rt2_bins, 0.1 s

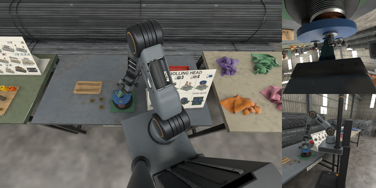R 372 159 116, -29 65 -71, -92 -40 1, 0. Base. Head -20 63. Camera 0 145 800, 43 -16 -89, -34 -94 0

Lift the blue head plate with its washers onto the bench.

0 127 128 125 128 128 128 146 128 128 128 128 128
